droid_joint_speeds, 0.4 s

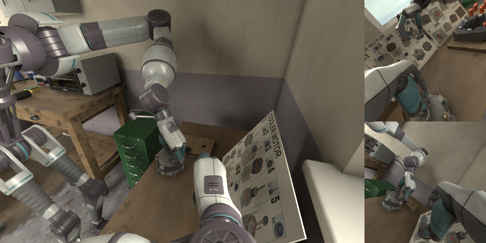R joints 76 30 -42 71 119 -80 -76, 771 -63 169, -9 56 -82, -14 81 57, 19, tips 24 31 133, 25 86 135, 8 54 93. L joints 127 43 -128 122 41 -43 75, 625 82 81, -3 2 -100, -87 49 4, 0, tips 25 -45 134, 28 -69 136, 9 -56 78. Torso joints 458. Base. Camera 811 -359 535, -27 82 -51, 96 28 -4

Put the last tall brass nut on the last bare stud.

[0.00, 0.00, 0.00, -0.01, 0.00, -0.01, 0.00, 0.84, 0.000, 0.000, 0.000, 0.000, 0.000, 0.000, 0.000, 0.000, 0.000, -0.20, -0.20, 0.29, 0.06, 0.03, -1.08, 0.84, 0.99, 0.000, 0.011, 0.001, 0.000, -0.012, 0.001, 0.000, 0.000, 0.000, -0.002, 0.000, 0.000, 0.000]
